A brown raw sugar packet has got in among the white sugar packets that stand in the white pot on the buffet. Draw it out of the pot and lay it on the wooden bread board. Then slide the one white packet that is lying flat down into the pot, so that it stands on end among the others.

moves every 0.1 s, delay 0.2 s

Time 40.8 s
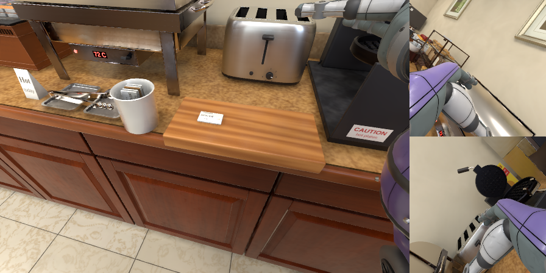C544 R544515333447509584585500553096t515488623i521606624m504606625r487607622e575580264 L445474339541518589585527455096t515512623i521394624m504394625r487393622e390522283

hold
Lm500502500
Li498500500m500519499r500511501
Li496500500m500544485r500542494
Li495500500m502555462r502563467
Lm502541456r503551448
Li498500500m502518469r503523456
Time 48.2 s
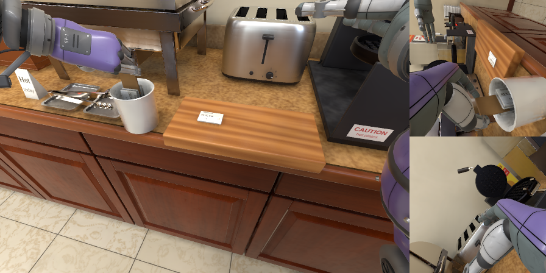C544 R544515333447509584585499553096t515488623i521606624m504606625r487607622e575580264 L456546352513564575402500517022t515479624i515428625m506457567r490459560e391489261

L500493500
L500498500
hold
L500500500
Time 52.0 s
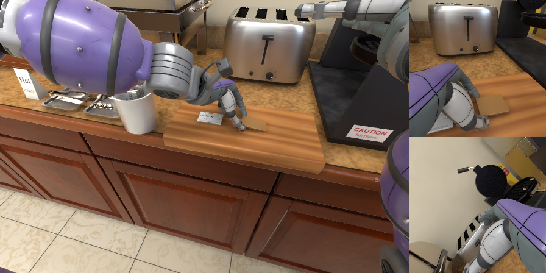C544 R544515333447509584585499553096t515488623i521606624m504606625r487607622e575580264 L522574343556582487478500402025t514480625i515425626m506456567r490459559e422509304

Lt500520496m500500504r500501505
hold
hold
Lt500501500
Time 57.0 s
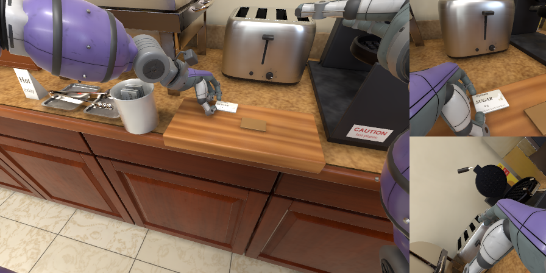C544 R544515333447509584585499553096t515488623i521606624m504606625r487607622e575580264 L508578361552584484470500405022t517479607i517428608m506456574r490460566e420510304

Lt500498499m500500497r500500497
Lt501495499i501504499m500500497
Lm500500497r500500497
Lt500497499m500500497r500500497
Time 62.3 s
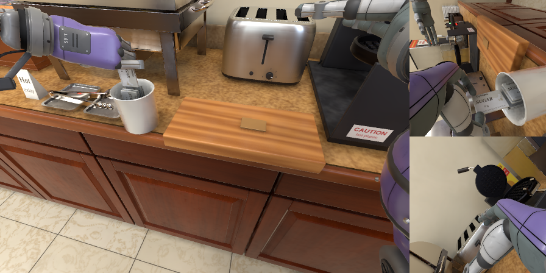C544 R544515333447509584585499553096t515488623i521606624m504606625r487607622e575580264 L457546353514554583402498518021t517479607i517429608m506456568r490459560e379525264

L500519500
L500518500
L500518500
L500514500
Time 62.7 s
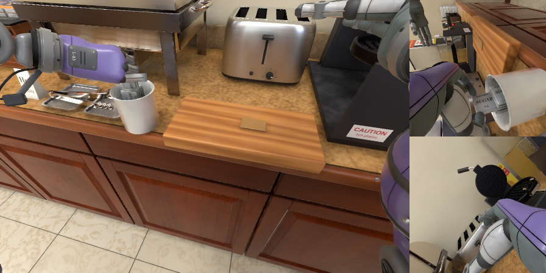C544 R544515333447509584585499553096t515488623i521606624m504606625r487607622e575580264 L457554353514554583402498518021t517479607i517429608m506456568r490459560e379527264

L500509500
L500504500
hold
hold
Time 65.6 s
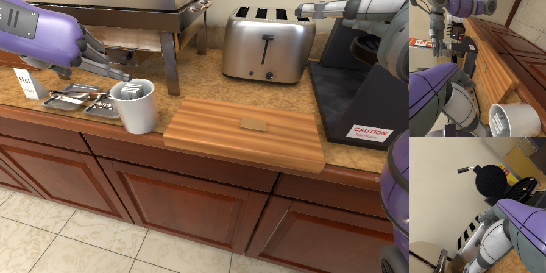C544 R544515333447509584585499553096t515488623i521606624m504606625r487607622e575580264 L453540330512574566402500518070t515512623i515398625m506457574r490460566e377532257

hold
hold
hold
hold
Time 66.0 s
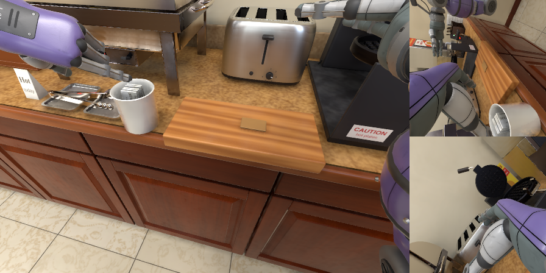C544 R544515333447509584585499553096t515488623i521606624m504606625r487607622e575580264 L453540330512574566402500518070t515512623i515398625m506457574r490460566e377532257

hold
hold
hold
hold
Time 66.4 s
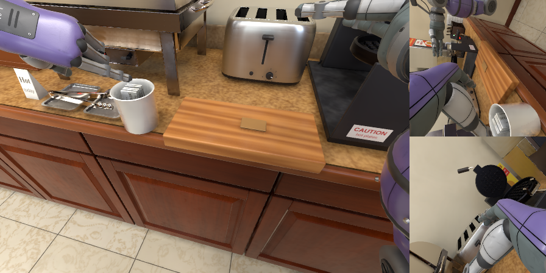C544 R544515333447509584585499553096t515488623i521606624m504606625r487607622e575580264 L453540330512574566402500518070t515512623i515398625m506457574r490460566e377532257

done
